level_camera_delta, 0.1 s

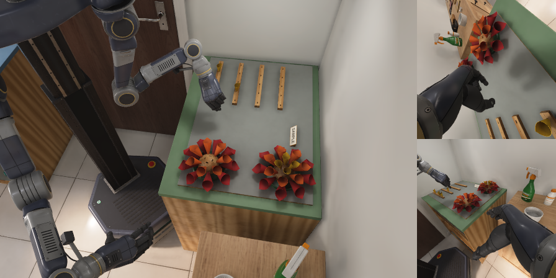R -274 892 289, -4 72 70, 98 -10 16, 96, tips 15 -12 123, 21 106 124, 4 106 125, -13 107 122, -28 104 102. L -2 933 812, 47 87 18, -2 -19 98, 23, tips 15 -21 125, 15 -73 125, 6 -44 74, -10 -40 66, -21 -39 60. Base. Camera 1066, -4 83 56, 100 5 0

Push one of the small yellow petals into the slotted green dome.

R500500500 L520511549494501499499t500501500i500500500m500500500r500500500l501500499
